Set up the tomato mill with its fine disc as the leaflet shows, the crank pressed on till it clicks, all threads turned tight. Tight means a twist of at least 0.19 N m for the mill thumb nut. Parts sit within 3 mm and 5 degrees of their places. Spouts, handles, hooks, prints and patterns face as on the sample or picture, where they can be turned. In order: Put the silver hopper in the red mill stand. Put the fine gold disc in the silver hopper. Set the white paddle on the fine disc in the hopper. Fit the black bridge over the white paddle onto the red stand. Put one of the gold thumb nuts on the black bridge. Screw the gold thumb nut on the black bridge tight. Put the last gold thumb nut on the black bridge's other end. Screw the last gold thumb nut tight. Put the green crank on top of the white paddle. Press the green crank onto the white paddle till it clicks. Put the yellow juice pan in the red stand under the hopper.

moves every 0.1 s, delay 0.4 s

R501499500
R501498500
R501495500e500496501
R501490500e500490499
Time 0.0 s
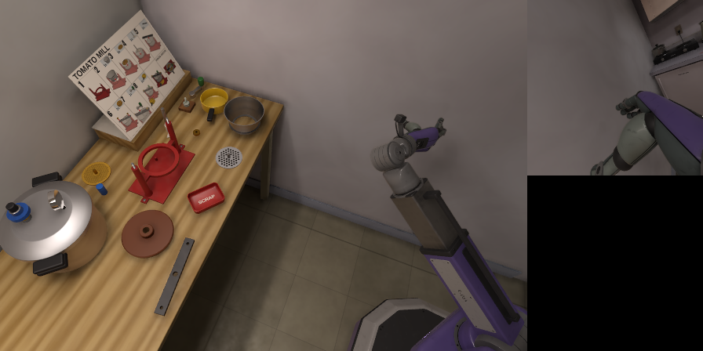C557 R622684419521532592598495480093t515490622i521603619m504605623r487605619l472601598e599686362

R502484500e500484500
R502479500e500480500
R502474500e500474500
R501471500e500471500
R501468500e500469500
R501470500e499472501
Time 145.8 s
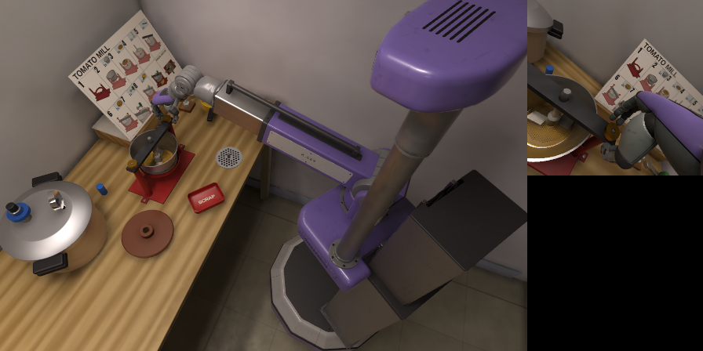C557 R421717451497600501407496536040t515520622i524575623m506575622r492531578l482532570e472672432

R501499500500482500500
R501499501500486500500
R501499500500491500500
hold
R501499500499498500500
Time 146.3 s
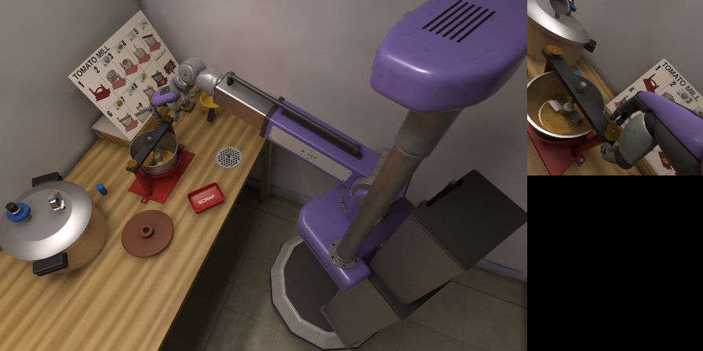C557 R421717451496600501400496502040t515520622i524575623m506575622r492531578l482532570e473672441

hold
hold
hold
hold
hold
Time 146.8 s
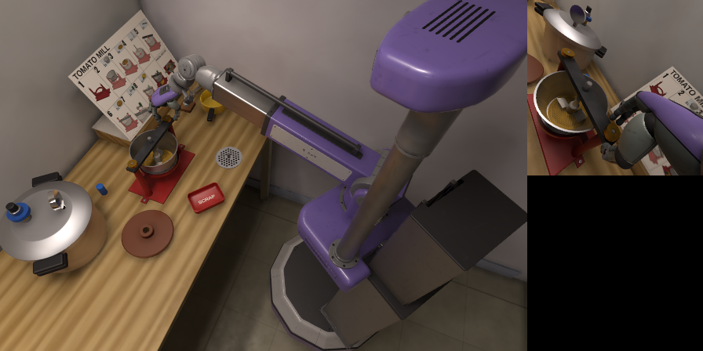C557 R421717451496600499401496490040t515520622i524575623m506575622r492531578l482532570e472672445

R502499500500501500500t500504500i500497500m500497500
Rt500505500i500495500m500496500
R502498500501501500500t500505500i500495500m500496500
R501498500501501500500t500505500i500495500m500496500
R501499500500502500500t500504500i500495500m500496500
R501499500t500504500i500495500m500496500
Rt500504500i500495500m500501500
R502499500500501500500t500501500i500498500m501500500
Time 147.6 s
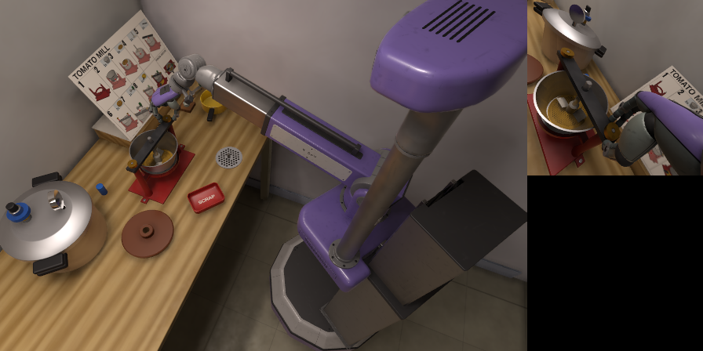C557 R421717451496600500400496491031t515524622i524570623m506571622r492531578l482532570e472672445

R502499500500502500500t501513495i499492498m500493497r500500498l501500499
R502499500500503500500t503524490i498486496m499487495r500499496l501499496
R501499500500506500500t503521491m499488496l502499496
R501498500500509500500t503524490i497485496m500487496r500499496l502499496
R501498500500514500500m500488496r500499496l502500496
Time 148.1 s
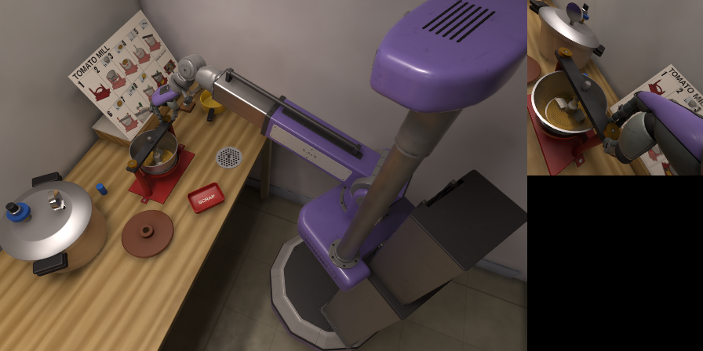C557 R421717451496600500400496493025t515528622i524567623m507569623r492531578l482532570e472672444

R502498500500518500500t503525490i497485496r500499496l501499496
R502498500501520501500t503526489m499487495r500499496l501499496
R501498500501520501500i497484496r500499496l500499496
R501498500500521500500t504529487i497482495m500485494r500499496
R501498500500521500500t504531485i497481494m500484493r500499496l500501498
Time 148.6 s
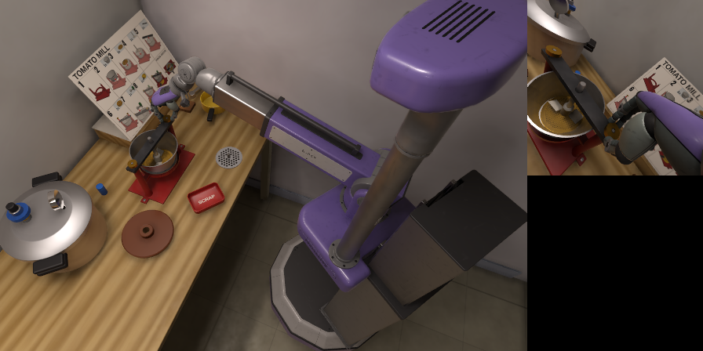C557 R421717451497600500400497508021t515530621i524565623m506567622r492530573l484531564e472672441

R501498500500521500500t505532485i497480494r500499496
R502498500501520500500t505533484m499484493r500500496l500501499
R502498501500521500500m499483493l500501499
R502498501500521500500t505533483
R502498501500521500500r500501498
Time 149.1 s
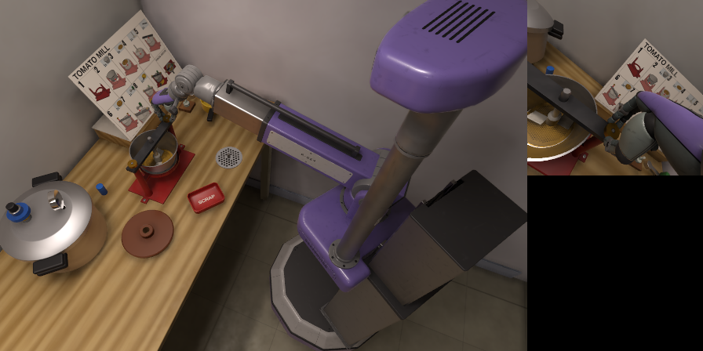C557 R421717451496600501409496542021t514530621i524565623m506567622r492528567l483530558e472672432

R501498501500521500500
R501499501500521500500
R502498501500521500500
R502498501500521499500
R502499501500521499500
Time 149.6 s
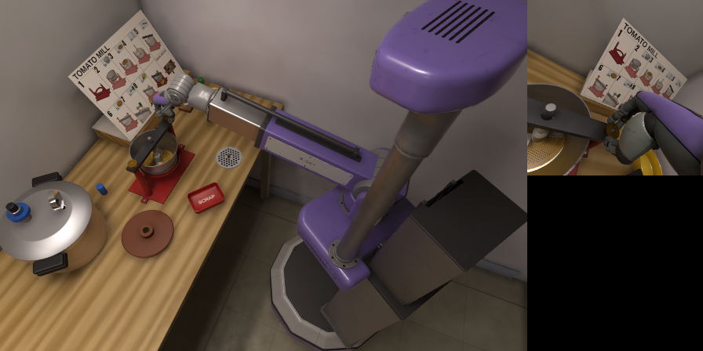C557 R421717451497600502428496570020t514531621i525565623m506567622r492529564l483531557e469672425

R502499501500521499500t509533484r499500498
R503498501500521500500
R503498501500516500500
R503499501500511499500
R503499501500508499500
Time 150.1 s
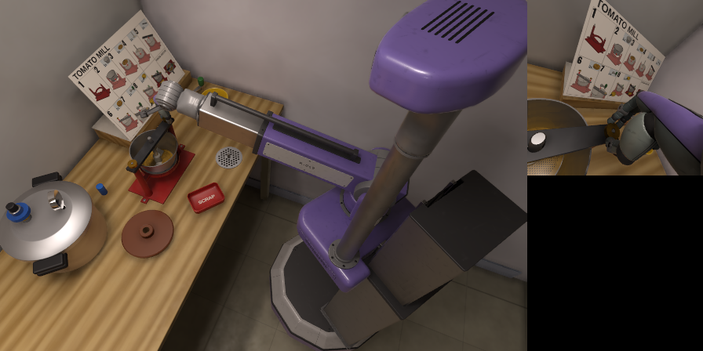C557 R420717451498600503456496590020t511531621i525564623m506567622r492529564l483531557e462672419

R503499501500508499500t511533483i496480493r500500499
R503499501500508500500
R503498501500508500500
R503498501500508500500t513533483
R503499501500508499500
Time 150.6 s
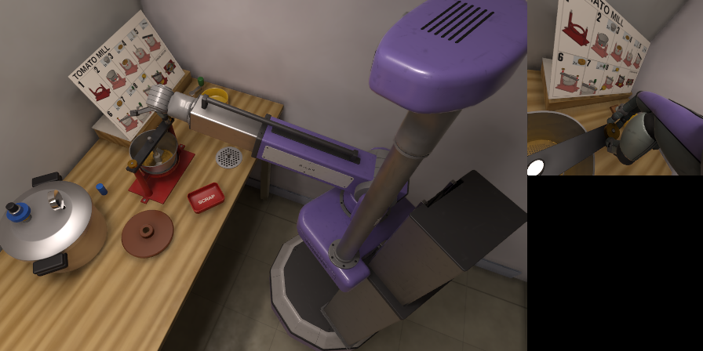C557 R420717451498600504476496597020t511531621i525564623m506567623r492529564l483531556e456672416

R503499501499507499500
R501498500500498500500t514534482m499483492
hold
Rt515534482i494481493
R502499500
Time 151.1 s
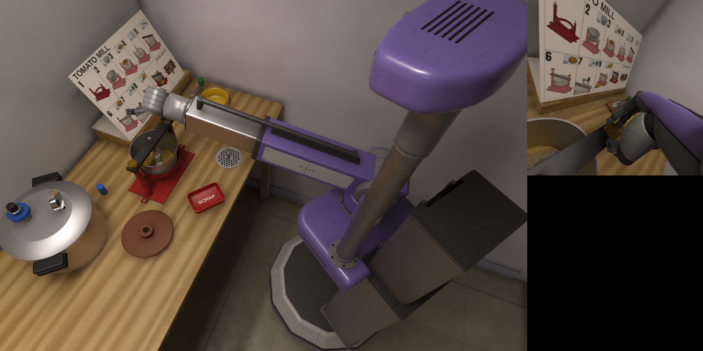C557 R420717451499600504487496599019t511530621i527563623m506567622r492529564l483531556e453672415

hold
Rt510522491i497488496m500490496
R502498500500500500500t502504499i500497499m500498499r500500499
R502498500500499500500t500499500i501500500m500501500r500500501
R502499500500498500500r499500500
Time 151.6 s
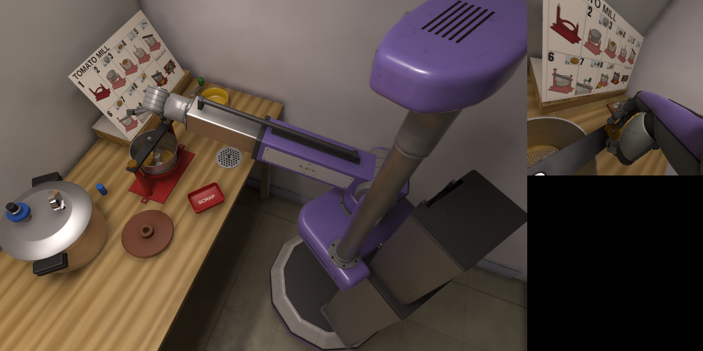C557 R420717451498600505484495599020t511530621i525563623m505567622r492529564l483531556e453672415

R502499500500497500500t501500500i500501500r500500499
R501499500500497500500t501500500m500501500r500500499
Rt501497500i499504500m500504500
R501499500499499500500t502491499i499509500m500508500r500500503l500501504
Rt503492500i498509500r500499506l500500508
Rt503496500i498505500m501504500r499501509l500500510
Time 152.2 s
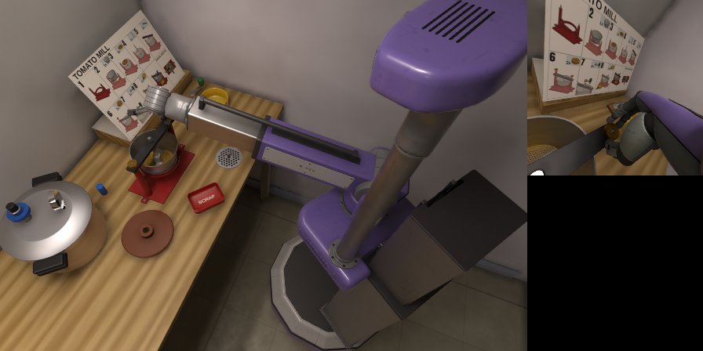C557 R420717451498600505482495598024t511528622i527565623m506568623r492529565l483531557e454672415

Ri499500500m501500500l500500505
Ri499499500l500500502
Rm500498500r500501503l500501502
hold
R502493501r500501503l500501502
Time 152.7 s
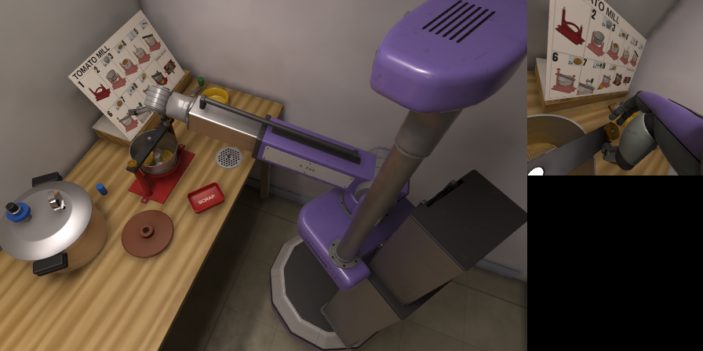C557 R420717451498600504480496598041t514520621i525575623m506576623r492528571l482531564e455672416

R503485503500499500500r500501502l500501504
R507483517501495498500
R512488533501491496500t500498500i500502500m500502500
R517496549502487493500t500497500i500504500m500504500l500500501
R519503556502485492500
R518508559503483492500
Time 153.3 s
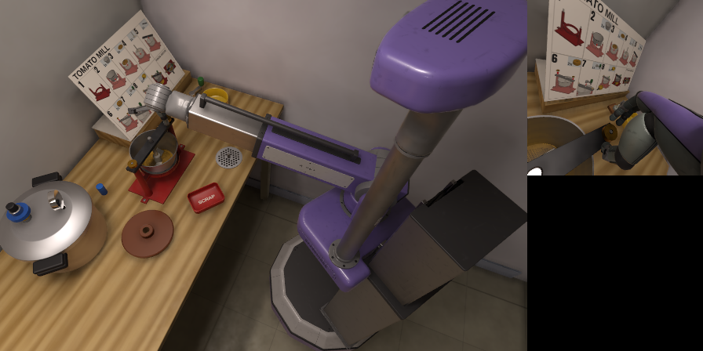C557 R421715451498600504480496598039t515520621i524574623m506574623r491531577l482532568e455670416

R516511560503482493500
R514513559504482493500
R513516559505482492500
R510519558506481492500
R508521557506481493500
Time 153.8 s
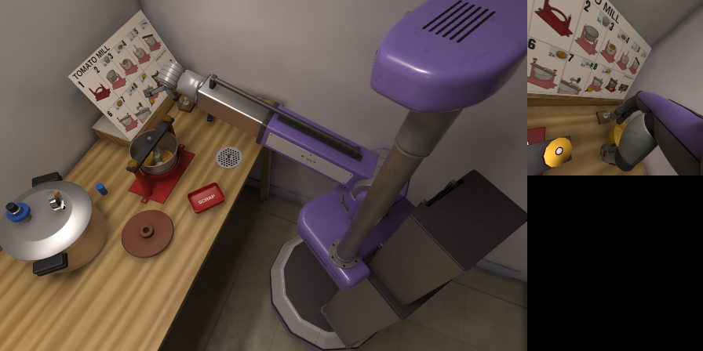C557 R428714473508599507459497591045t514518621i524578623m506578623r492531578l482532570e461669435

R506523556507481493500
R504526556507481493500
R501528554508481494500
R499530551508481495500
R498531548509481495500
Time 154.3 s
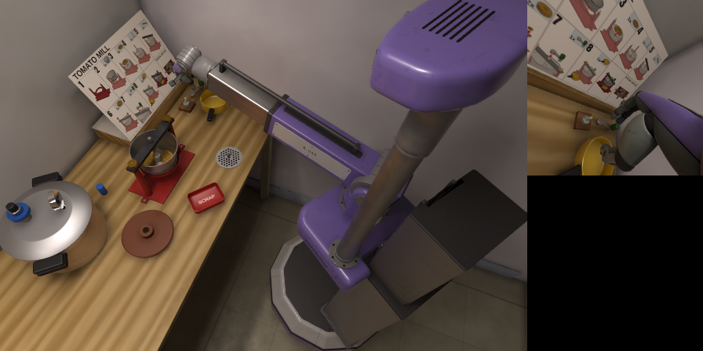C557 R434722502517597518433498574045t514518621i524578623m506578623r492531578l482532570e467676460

R497531546509481495500
R498530536507485497500
R499527523504490499500
R500517510502495500500
R500508503
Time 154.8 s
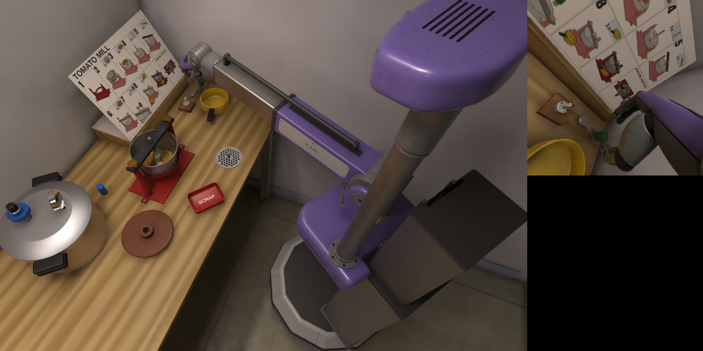C557 R435736528520592535413500549045t514518621i524578623m506578623r492531578l482532570e469689483

hold
hold
hold
R504506502500501500500
R506513504
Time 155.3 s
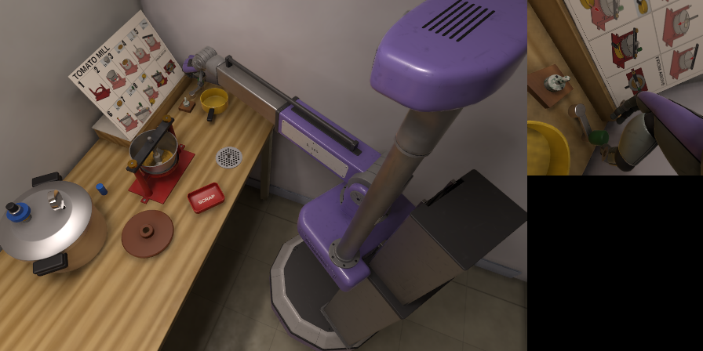C557 R434747539517588544406500535045t514518621i524578623m506578623r492531578l482532570e471700493

R507518507
R506517508t501502500i500498500m500499500
R505514507t501505500i500495500m500496500
R504509505
R502504503i500496500m500496500
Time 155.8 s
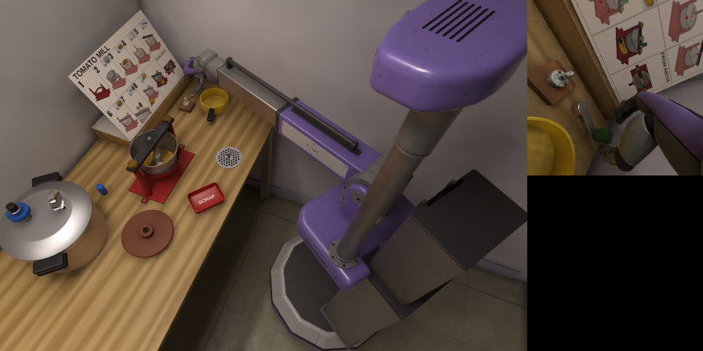C557 R435750540517588544407500536045t514518621i524578623m506578623r492531578l482532570e471702493

Rt500503500i500496500m500496500
Rm500496500
Rt500503500i500496500m500496500
Rt500503500i500496500m500496500
Rm500496500
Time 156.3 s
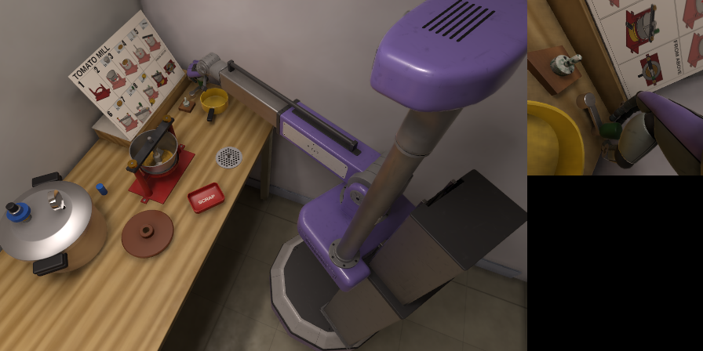C557 R436756543517588544407500536036t515522621i524572623m506573623r492531578l482532570e472708496

Rt500503500i500496500m500496500
Rt499503500i500496500m500496500
Rt499503500i500501500m500496500
Rt500499500m500495500
Rt501510498i499494499m500496499r500500498l501500499
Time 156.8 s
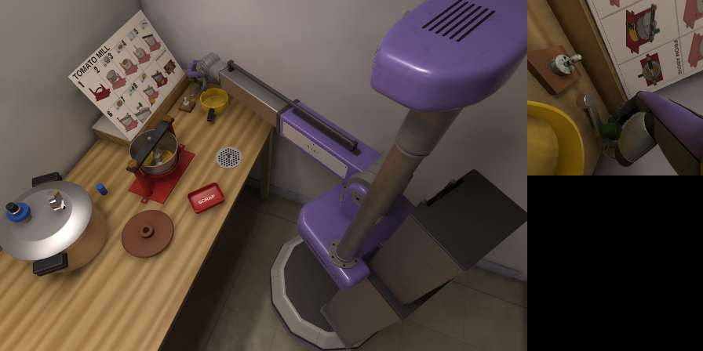C557 R436756543517588544407500536026t516526621i524567623m506567623r492531578l482532570e472708496

Rt502521493i499487498m499491496r500499496l501499496
Rt502519494i499490498m499493496l502499496
Rt502519493i499490497m500492496r500499496l502499496
Rt502520493i498490497m500491496r500499496l501499496
R502492499t502521492i498489497m500490496r500499496l501499496
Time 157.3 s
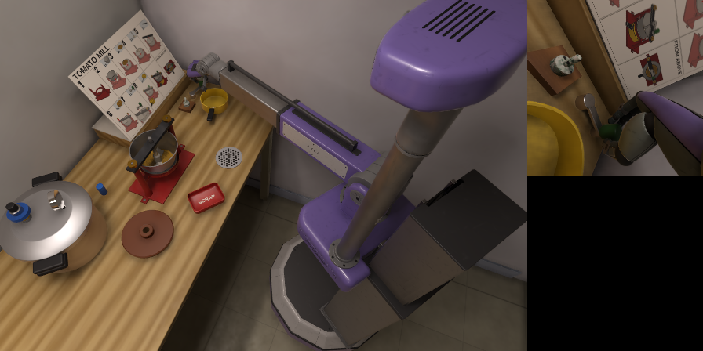C557 R436756543517588544407500536022t515527622i523565623m506564623r492531578l482532570e472708496

R502479499r500499496l501499496
R501469500t503522492i498488497r500499496l501500496
R501466500r500499496
R501474500t503525490i498486496m499488494r500499496l500500498
R501484500t503527488i498484496m499486494r500499496l500500498
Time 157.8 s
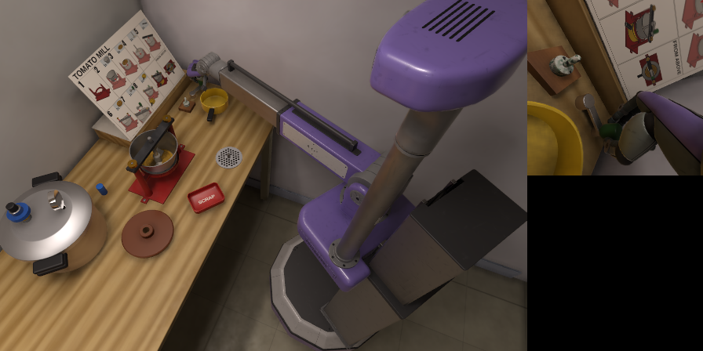C557 R436755543517588544407500536021t515529621i524565623m506564622r492529572l484530563e472707496

Rr500500496
Rm500487494l500501499
Rr500500497
hold
hold
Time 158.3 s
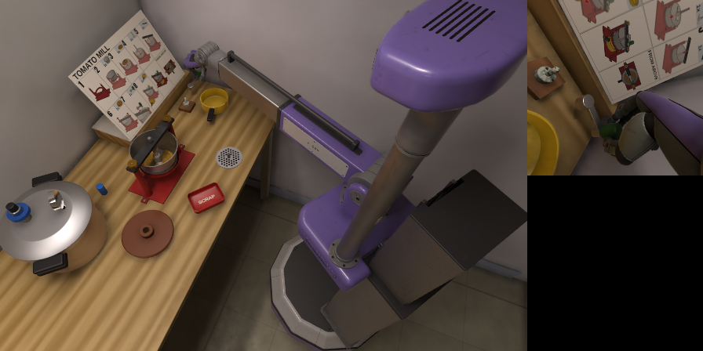C557 R436743543517588544407500536020t515529621i524564623m506564622r492528567l484530558e472697496

R503487492
R504474484500499500500
R506460476500498501500
R507453472499497501500
R507450468
R505450465499497500500
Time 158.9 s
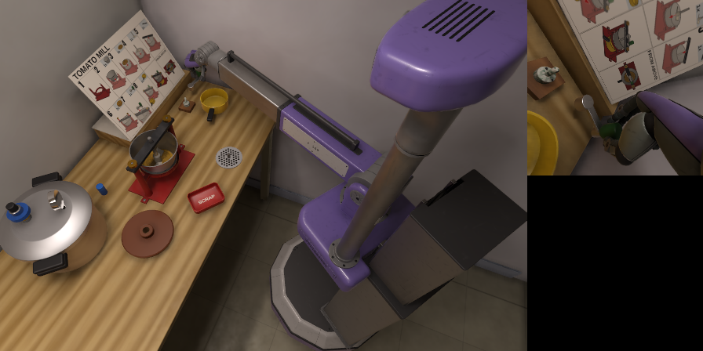C557 R436743543517588544407500536020t515529621i524564623m506564622r492528565l483531556e472696495

R502452461499497500500
R501455458499497501500
R499460455498497501500
R497464452498496501500
R494469449498496501500
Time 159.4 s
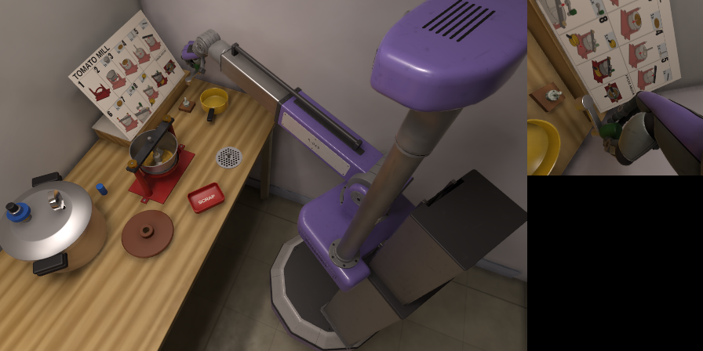C557 R438722529515589544405499532020t515529621i524564623m506564622r492528565l483531556e476678483

R492475446499496501500
R490481444499497500500
R489486443499497500500
R487490443498496501500
R485494442498496501500
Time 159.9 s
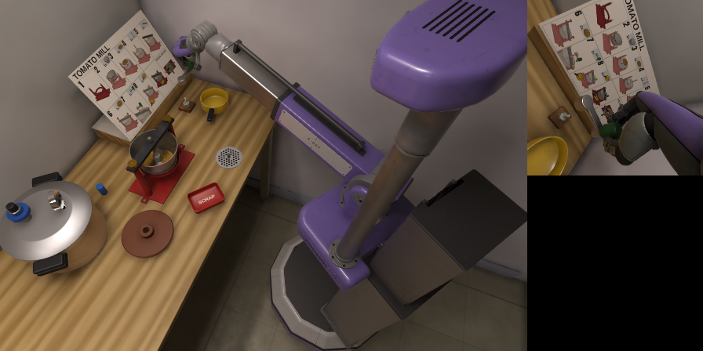C557 R436703507511590543404499527020t515529621i524564623m506564622r492528565l483531556e477663466

R484496443498496501500
R484497443499497501500
R484497443499496501500
R484498443498496500500
R485499444498496500500
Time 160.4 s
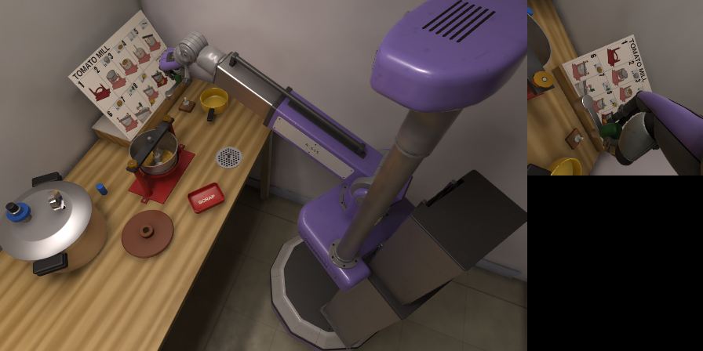C557 R429697480507590542402498521020t515529621i524564623m506564622r492528565l483531556e474658444

R487502449498497501500
R491509464499498501500t504526489i497484495r500501498
R495515480
R498513493
R500506497
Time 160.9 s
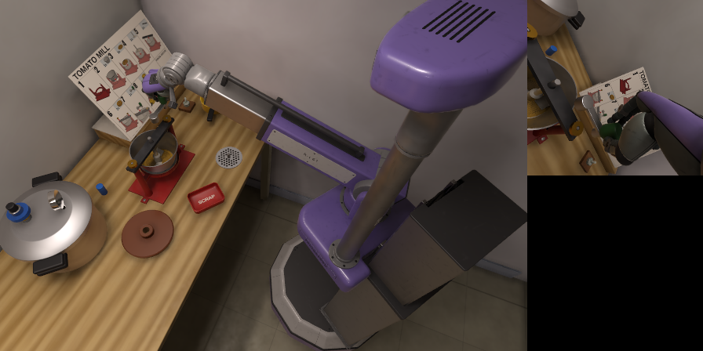C557 R420697452504591541401498515020t515529621i524564623m506564622r492528565l483531556e468657422

hold
hold
hold
hold
hold
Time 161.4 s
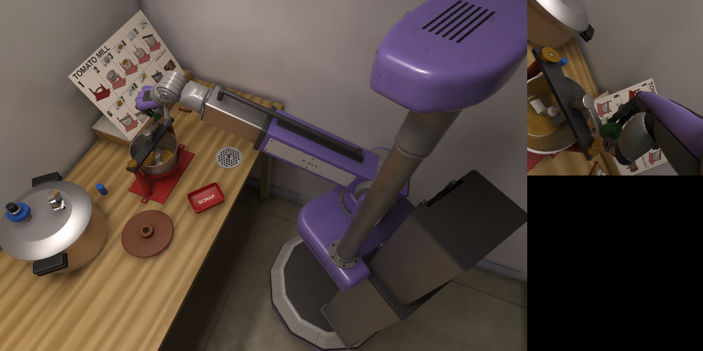C557 R417702442503591540401497513020t516529621i523565623m506564622r492529564l483531556e467662414

R499500501499496500500
R498500502499492500500
R497500503499490500500
R498500503500492500500
R499500502500495500500
R500499500500497500500
hold
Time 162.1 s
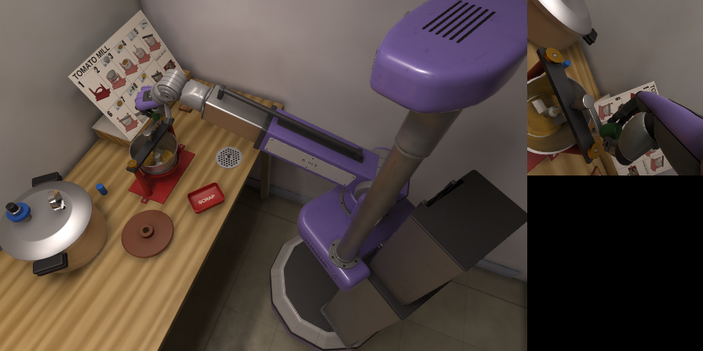C557 R416702442501592540400498507020t516529621i523565623m506564622r492529564l483531556e467662416

R501499500
hold
hold
hold
hold
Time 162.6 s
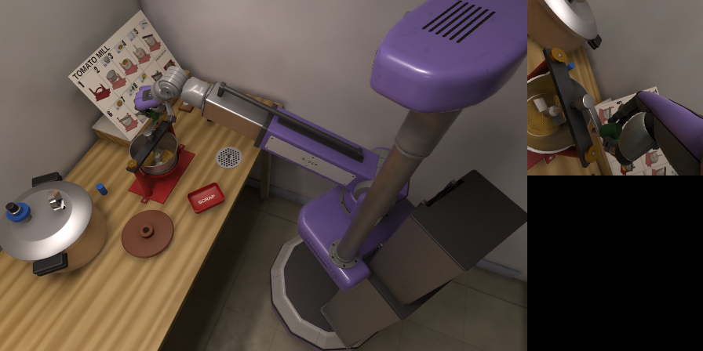C557 R415702443498592540400498500020t516529621i523565623m506564622r492529564l483531556e467662418

R501499499
R501500499501501500500
R501502499
R501504500
R501504500
R501504500
R502504500
R502505500t502526489m499487495
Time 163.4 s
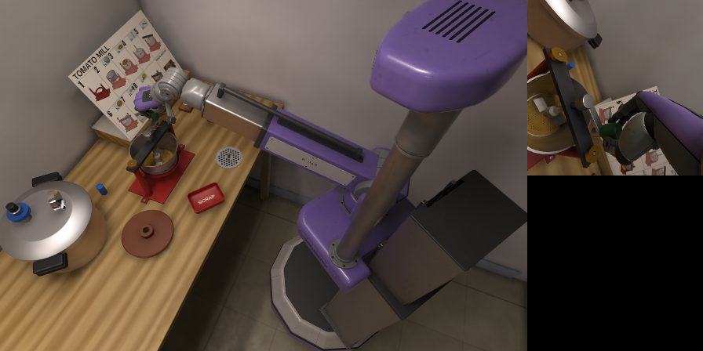C557 R415703443499592540400498501020t516529621i523565623m506564622r492529564l483531556e466663418

R502505500
R501503500
R501501500
hold
hold
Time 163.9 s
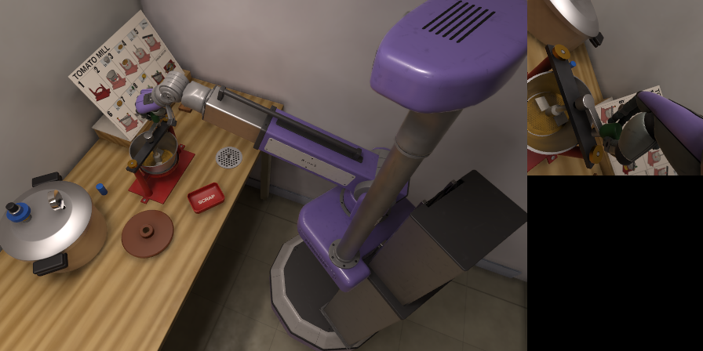C557 R415706443499591540400498501020t516529621i523565623m506564622r492529564l483531556e467665417

Rt502520493i498487497m500490496
Rt501507498i500496499m500497499r500500499
Rt500499500i500501500m500501500r500500501l501500500
Rr499500500l499500500
Rm500501500r500500499l499500500
Rt500500499i500501500r500500499l500500501
Rt500498500i500503500m500503500l501500500
Rt500494500i500507500m500508500r500500503l501500504
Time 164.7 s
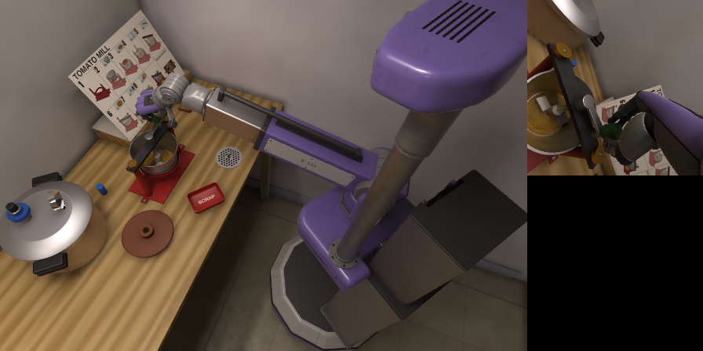C557 R415707443499591540400498501022t515528622i524566623m506565623r493529564l483531556e467666417

Rt500492501i500509500m500510500l501499506
Ri500506500m500507500r499501509l500500506
Rt500497500r499501506l499501508
hold
R501497500r500501503l500501505
R501487500r500501503
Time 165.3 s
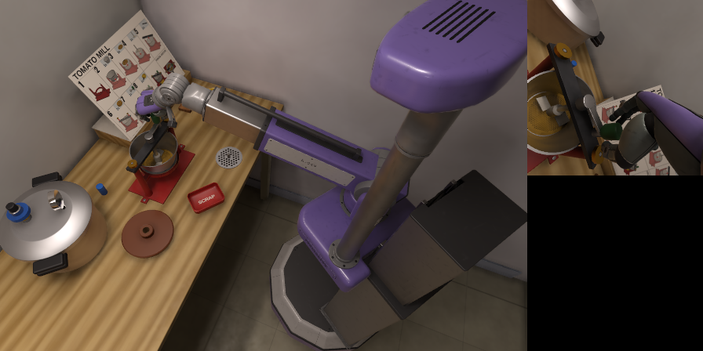C557 R415707443499591540400498501039t515521622i524575623m506575623r492529568l483531560e467666417

R502478499498500500500r500501503
R503481493492499502500r500501503l500501502
R504492487486499504500l500501502
R505504482483499505500l500500502
R505508482482500505500l500500502
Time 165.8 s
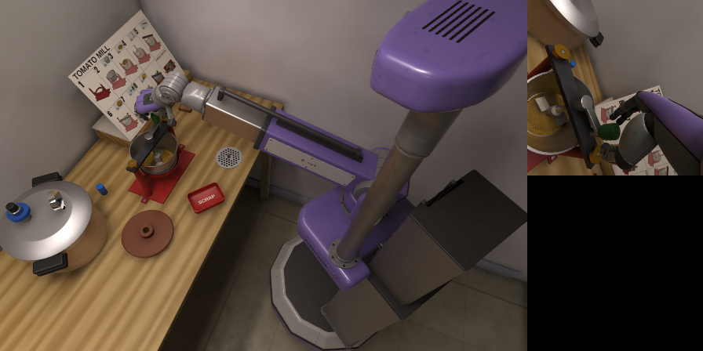C557 R415705443499592540400498501042t515519622i524576623m506576623r492530576l482532568e467665417

R506510482481500505500
R506510482481500505500
R505510482482499504500
R505509484483499504500
R504511488486500503500
